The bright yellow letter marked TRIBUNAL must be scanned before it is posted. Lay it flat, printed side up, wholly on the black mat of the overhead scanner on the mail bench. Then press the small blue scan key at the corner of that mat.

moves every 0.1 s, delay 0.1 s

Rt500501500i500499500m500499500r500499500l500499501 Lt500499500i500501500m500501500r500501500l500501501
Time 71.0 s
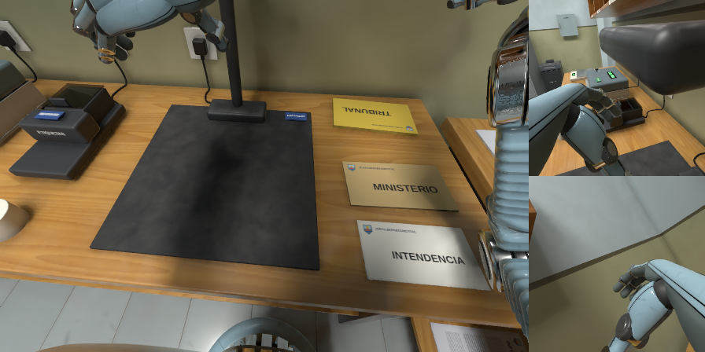C553 R582522349479525594591469529108t516523626i525655627m507655627r489656622l472656603e596585276 L471533330510583555598500482108t516477626i525345627m507345627r489344622l472344603e441468281

R500500503500499499500t500508502i500488500m500488500r500488500l501493503 L505502497498503500500t500492502i500512500m500512500r500512500l500507503
R501500508500499498500t500510502i500488500l500491503 L512505493495507500500t500490502l500509503
R502500512499498497500t500510500i500488500m500488500r500488500l500489501 L520509491493511499500t500490500i500512500m500512500r500512500l500511501
R502500514499497497500t500507499i500495500m500495500r500495500l500496499 L524513491492514498500t500488500i500512500m500512500r500512500l500511499
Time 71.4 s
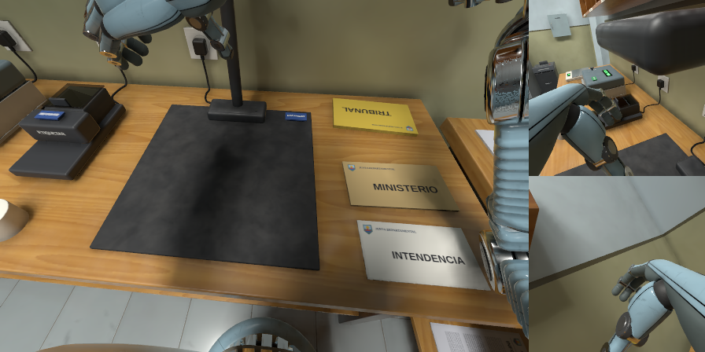C553 R582522351478526594589467530097t516531628i525644627m506644627r489645622l473647607e596585276 L475535328514585550597499475097t516469628i525356627m506356627r489355622l472353607e441468281

R503501516499497496500i500495500m500495500r500495500l500496499 L526515493492515497500t500489500i500512500m500512500r500512500l500511499
R505502518499497495500l500498500 L527515496492515496500i500512500m500512500r500512500l500511500
R505504519499496494500t500504499e509498491 L526516500492516496500t500494499i500505500m500505500r500505500l500505500e499505507
R506506519499496494500e511497490 L525517502493516495500t500496499i500505500m500505500r500505500l500505500e497506508
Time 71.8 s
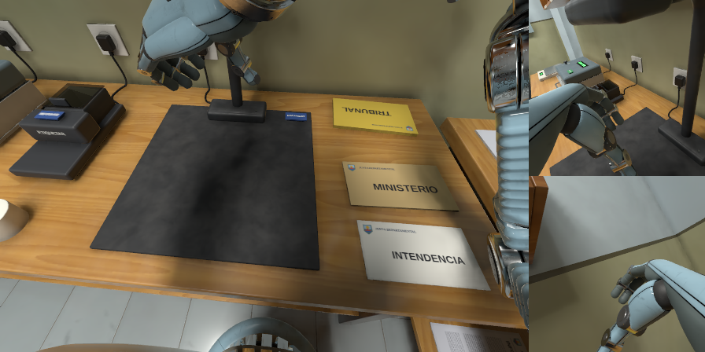C553 R584523359475530592585462535086t516536627i525638627m506638627r489639622l473642606e598585274 L488542325528590535588490454070t516458628i525371627m506371627r489370622l472368606e443469284

R506507517498497494500t500500499i500499500 L525517504493516494500t500490500i500504500m500504500r500504500l500504500e495509510
R507508516498497493500t500502500i500497500m500498500 L524518507494517494500t500499500i500502500m500501500l500503500
R507510515498496493500t500501500i500499500m500499500 L523518510495517493500t500493501i500507500m500504500
R508511514498496494500t500503500i500499500m500499500 L522517511496516493500t500499500i500501500m500501500
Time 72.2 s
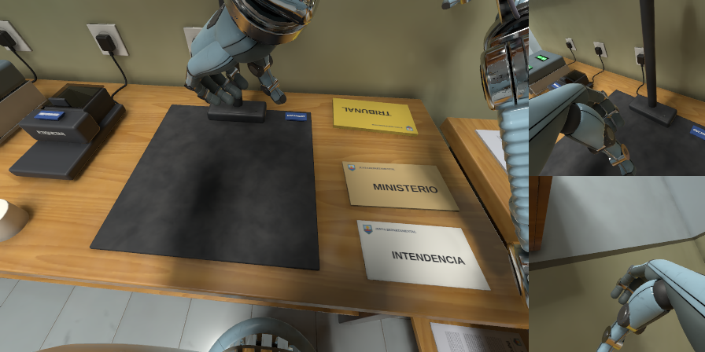C553 R587527367473536589578454542081t516539627i525636627m506637627r489639622l473641606e603583269 L501551328543589515571477433060t516452628i525376627m506374627r489374622l472372606e440475290

R509511512498497494500t500502500i500502500m500501500 L521517512497516493500t500492500i500504500m500503500
R510512511498497494500t500501500 L520517514497516493500t500497499i500498500m500499500
R510513510497497494500 L519517515498517492500t500499500i500501500m500501500
R510515508497497494500 L519517515499517492500t500500499i500498500m500499500e487518511
